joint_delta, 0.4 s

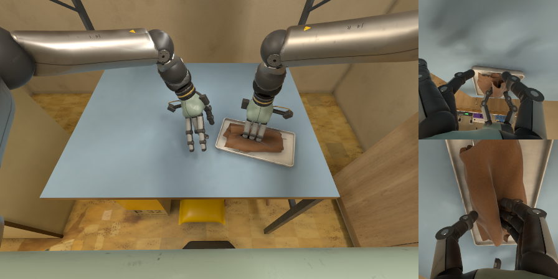R joints 107 28 -120 99 -66 11 -3, 541 -164 39, 1 -1 -100, -95 30 -2, 38, tips 0 -28 145, 23 30 146, 0 27 147, -23 27 147. L joints 97 22 -109 86 -55 28 -37, 541 -2 52, -18 -42 -89, 95 -30 -6, 50, tips 0 34 145, 23 -103 129, 0 -33 147, -23 -102 129. Torso joints 680. Base. Camera 128 -1 576, 57 -1 -82, -1 -100 0

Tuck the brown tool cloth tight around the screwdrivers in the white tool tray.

R519506510509484515501501t500500500i500498500m500500500r500500500 L500500500500500500500501t500500500i500500501m500500500r500500500 B500500500
